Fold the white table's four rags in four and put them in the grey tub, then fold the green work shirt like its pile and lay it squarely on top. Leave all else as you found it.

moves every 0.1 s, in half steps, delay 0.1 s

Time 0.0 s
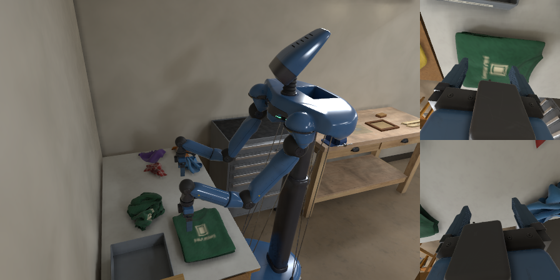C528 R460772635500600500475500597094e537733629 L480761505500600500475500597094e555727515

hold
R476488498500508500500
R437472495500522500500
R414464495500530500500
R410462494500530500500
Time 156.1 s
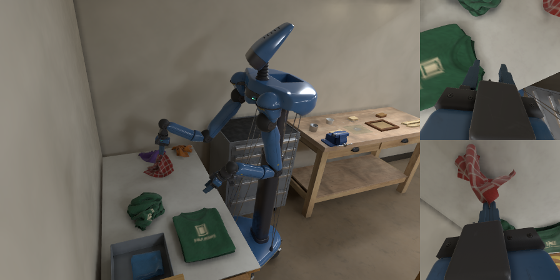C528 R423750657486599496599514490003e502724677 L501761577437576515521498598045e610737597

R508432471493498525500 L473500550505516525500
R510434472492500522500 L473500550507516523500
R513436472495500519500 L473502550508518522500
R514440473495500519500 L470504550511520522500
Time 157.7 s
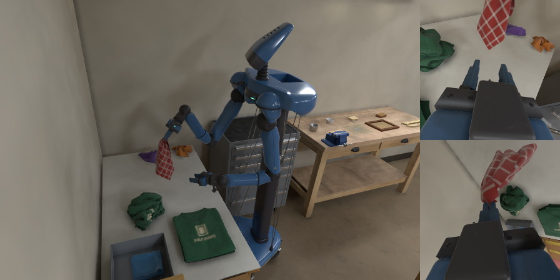C528 R433711639444581484583555486003e510727669 L481764607422532554557500582045e605739590

hold
hold
hold
hold
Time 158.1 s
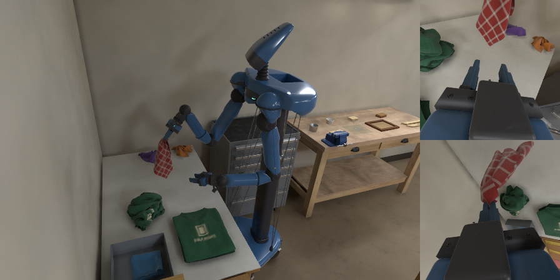C528 R434711639444581484583555486003e510727669 L481764607422532554557500582045e605739590

hold
hold
hold
hold
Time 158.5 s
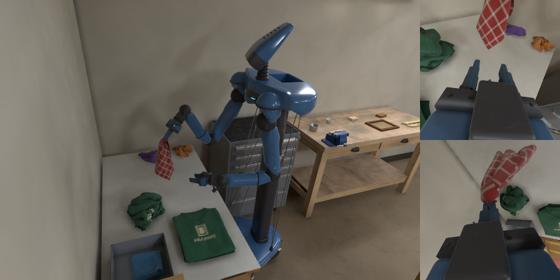C528 R434711639444581484583555486003e510727669 L481764607422532554557500582045e605739590

hold
hold
hold
hold
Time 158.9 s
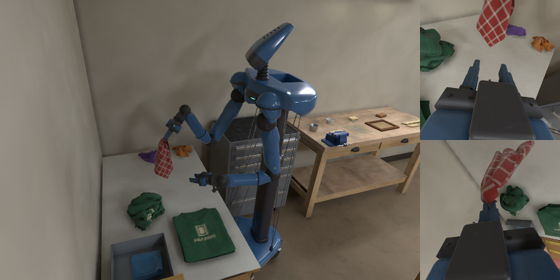C528 R434711639444581484583555486003e510727669 L481764607422532554557500582045e605739590

hold
hold
hold
hold
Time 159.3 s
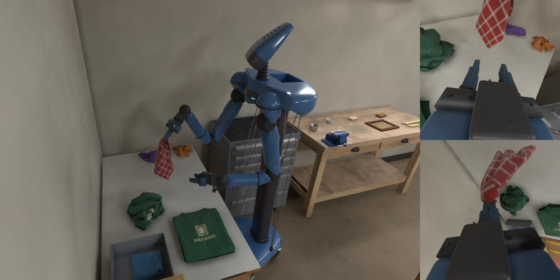C528 R434711639444581484583555486003e510727669 L481764607422532554557500582045e605739590

hold
hold
hold
hold
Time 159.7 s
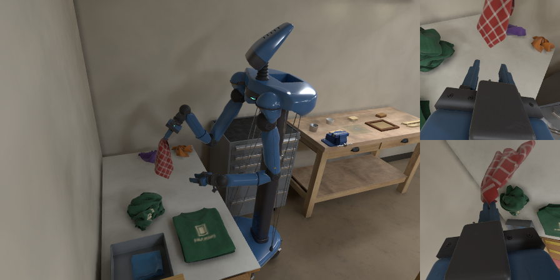C528 R434711639444581484583555486003e510727669 L481764607422532554557500582045e605739590

hold
hold
hold
hold
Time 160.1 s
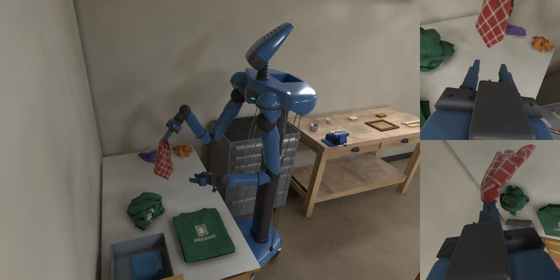C528 R434711639444581484583555486003e510727669 L481764607422532554557500582045e605739590

hold
hold
hold
hold
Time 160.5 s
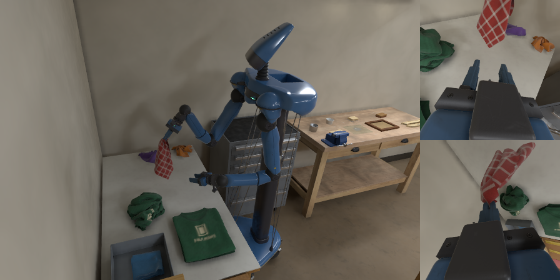C528 R434711639444581484583555486003e510727669 L481764607422532554557500582045e605739590

hold
hold
hold
hold
